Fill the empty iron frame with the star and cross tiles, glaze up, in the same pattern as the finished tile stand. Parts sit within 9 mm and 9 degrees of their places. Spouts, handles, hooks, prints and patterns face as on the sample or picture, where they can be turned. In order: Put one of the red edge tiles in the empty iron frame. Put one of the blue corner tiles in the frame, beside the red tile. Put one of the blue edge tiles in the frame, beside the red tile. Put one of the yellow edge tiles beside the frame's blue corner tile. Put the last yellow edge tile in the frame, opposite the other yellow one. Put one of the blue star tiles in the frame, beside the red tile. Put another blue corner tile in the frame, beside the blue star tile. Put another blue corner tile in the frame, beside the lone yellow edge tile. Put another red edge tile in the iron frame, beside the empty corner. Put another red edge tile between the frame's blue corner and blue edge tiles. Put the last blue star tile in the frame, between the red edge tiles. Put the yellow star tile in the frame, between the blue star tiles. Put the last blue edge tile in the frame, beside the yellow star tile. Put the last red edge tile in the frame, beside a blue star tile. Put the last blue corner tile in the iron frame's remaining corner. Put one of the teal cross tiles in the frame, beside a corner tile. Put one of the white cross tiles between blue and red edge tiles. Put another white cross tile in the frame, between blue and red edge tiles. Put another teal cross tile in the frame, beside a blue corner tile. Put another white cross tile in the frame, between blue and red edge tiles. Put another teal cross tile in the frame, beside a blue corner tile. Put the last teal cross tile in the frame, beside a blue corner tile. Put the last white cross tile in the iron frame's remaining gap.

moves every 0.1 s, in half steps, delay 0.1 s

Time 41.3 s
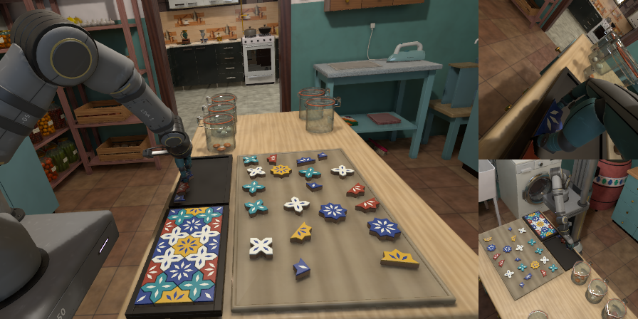C526 R451602441500600502504498600029t512511605i512568606m506538552e433502360

Rt500498500i500502500
Rt500496500i500504500
Rt501496500i501502500m500499502
Ri500501500m500499505
Rt501499500m500500506
Rm500500505
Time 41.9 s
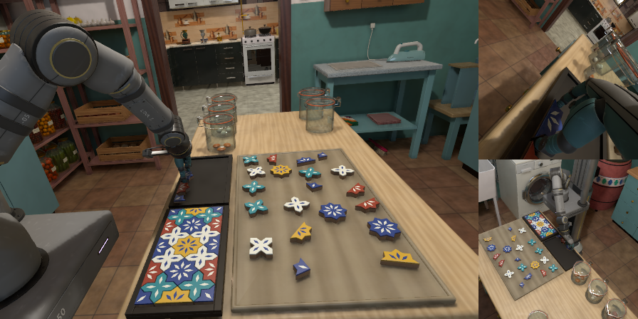C526 R451601441500600502504498600035t512507605i513572606m506537556e433502360

R502492498m500500505
R502482498
R500470498
R505462495500502500500m500500501
R528462476500512502500
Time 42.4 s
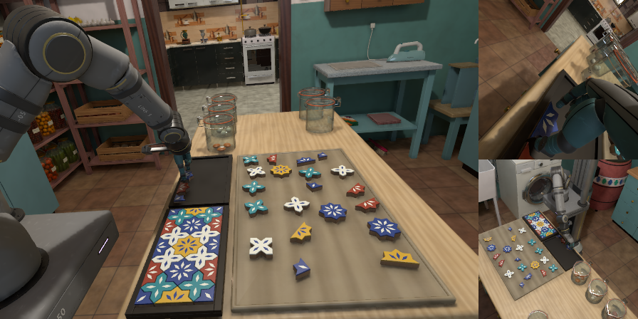C526 R451598441500600502504498600035t512507605i512572606m506537562e431500360

R556468454501524506500
R580478435502536508500
R593484424504540509500
R600490420504542509500e508492462
R602492418504544509500
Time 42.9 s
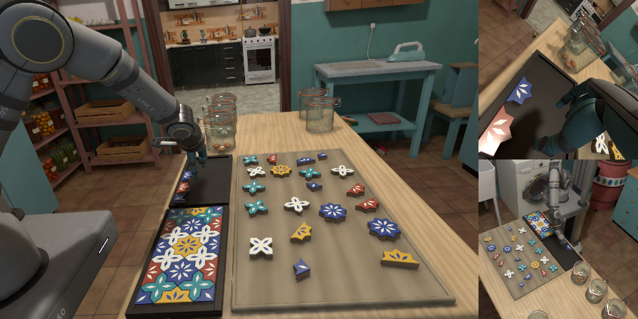C526 R468592427495600504530497595035t512507605i512572606m506537562e431495350

R600494418504544507500
R600494418506544507500
R600496418506544507500
R600498418507544507500
R599500416507544507500
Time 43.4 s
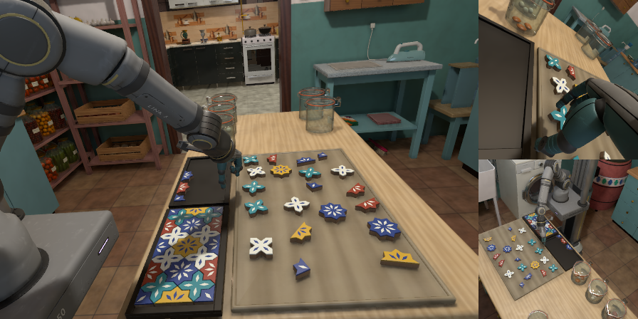C526 R489591410491599510558497581035t512507605i512572606m506537562e433496345

R599498416507544505500
R600498418507544505500
R598500419507544505500
R598500419509542504500
R598502419509542502500
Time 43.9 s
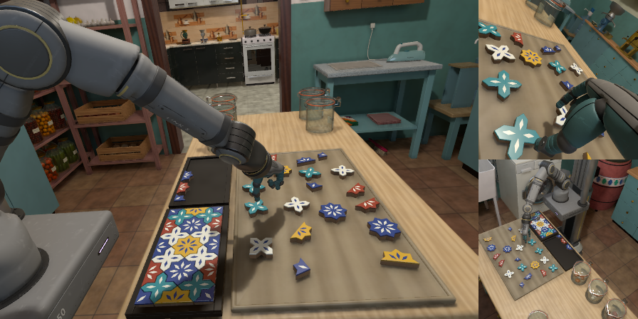C526 R512591392492598519583496556035t512507605i512572606m506537562e438499340

R598502419509544502500
R596502419509544502500
R596502419508544500500
R596504419508544500500
R596504419508544498500
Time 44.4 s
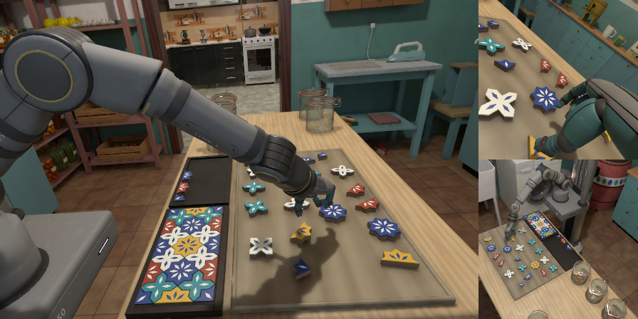C526 R535592373498596528597495524035t512507605i512572606m506537562e445506339

R596506421510544498500
R596508421510544498500
R592510422510542498500
R582510432507538496500
R568512443505532497500
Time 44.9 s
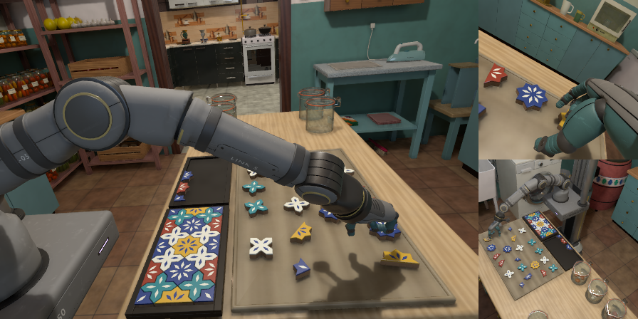C526 R557593355509594534599495489035t512507605i512572606m506537562e453521341

R549512461504522497500
R530514476502514498500
R516508487502508498500
hold
hold
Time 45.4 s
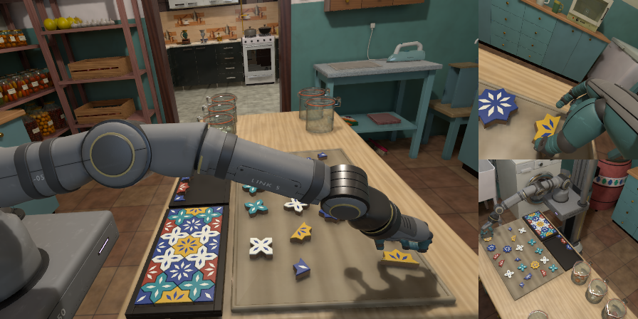C526 R566596348515593535597494475035t512507605i512572606m506537562e457535340

hold
R498508500
R498516500
R498524500
R500526500
R500522500
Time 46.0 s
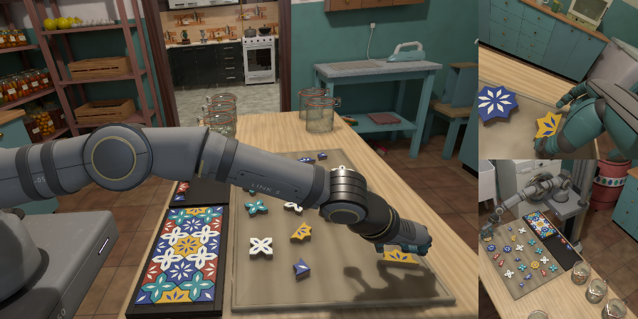C526 R566599348515592535596494475035t512507605i512572606m506537562e457537339

R500516500
hold
R500502498
hold
hold
hold
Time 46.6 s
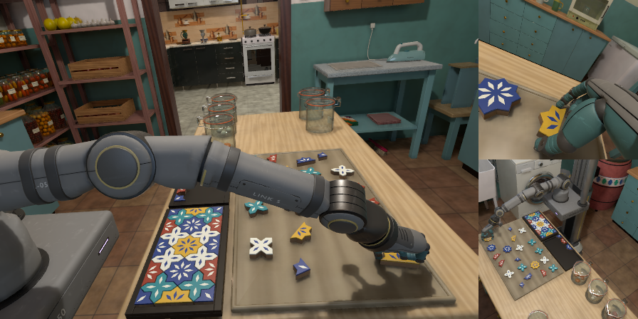C526 R566602348515592535597493475035t512507605i512572606m506537562e457539339

Rt500503500i500498500
Rt500505500i500496500
hold
Rt500504500i500496500
Rt500504500i500495500
Rt501500500i500499500
Rt501504500i501495500
Rt500509499i501492499m500500497
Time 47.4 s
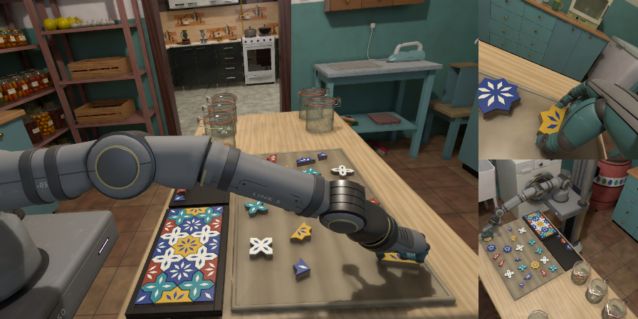C526 R566602348515592535597493475029t513511605i512567606m506537562e457539339

R500498500t500511499i501490499
R500490500
R500480500t500512498i501488498m500500497
R500466498t501512498
R494458501m500500497
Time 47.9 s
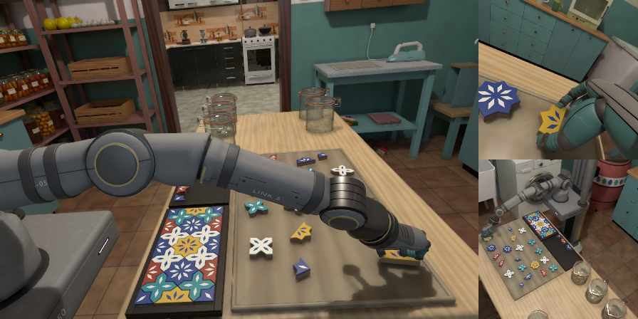C526 R566600348515592535597493475027t512512604i513566605m506537558e457539339

R472460514500498500500
R443468532500496500500m500500498e471400526
R416478550500494500500
R402486559500494500500m500500498
R394492562500494502500
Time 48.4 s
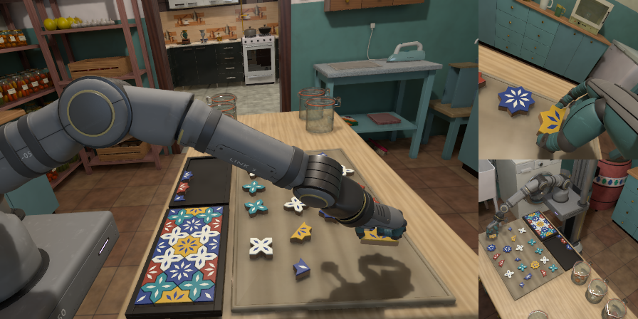C526 R555593354515592535597493477027t513512604i513566605m506537555e452521343

R392496563500494502500
R392498563500494502500
R394498562500492502500
R394498562500492502500
R396500562500492500500
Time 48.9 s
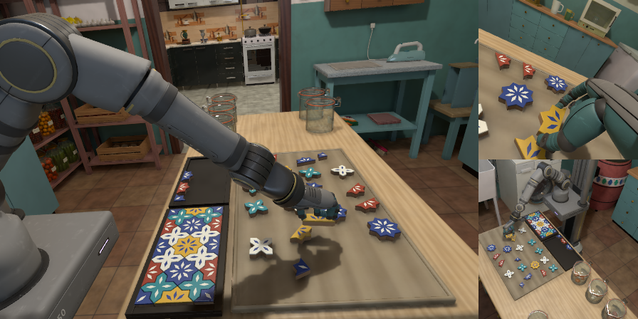C526 R531592370513592536598493482027t513512604i513566605m506537554e442503338

R396500562500494500500
R396500562500494502500
R396502560500494502500
R394502562500494502500
R396504562500494500500e476480513
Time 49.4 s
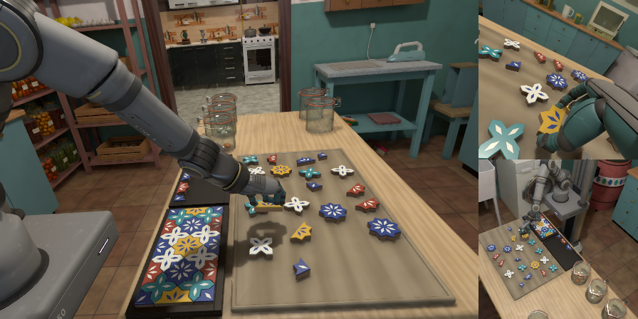C526 R506593384511593536599493486027t513512604i513566605m506537554e434495335

R396504562500494500500
R396504560500492502500
R396506562500492502500
R398506562
R404508559500494500500
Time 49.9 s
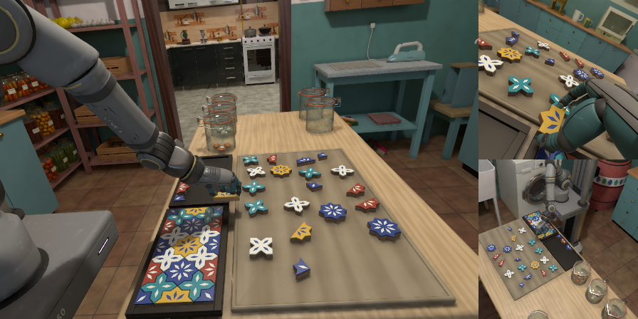C526 R480594401509593537599493492027t513512604i513566605m506537554e427491341

R416508550
R431510541500496502500
R451510528500496502500
R469510517
R485506507
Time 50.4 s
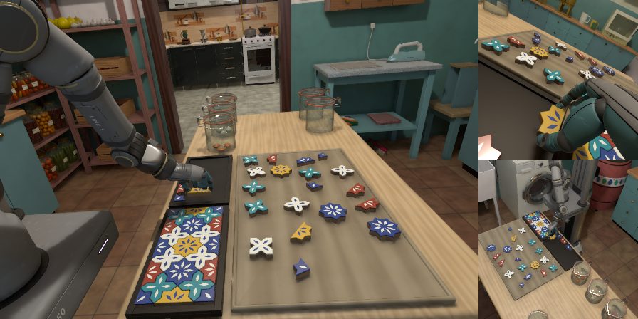C526 R465596410508593537600494495027t513512604i513566605m506537554e427491346

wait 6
R502498500
hold
hold
R502500498
hold
hold
R502504500
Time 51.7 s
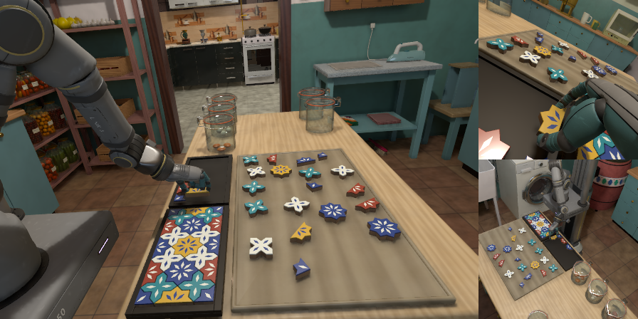C526 R464597410508593537600494495027t513512604i513566605m506537554e427492347

R502508500
R500518500
R500522500
R500520498
R502514498
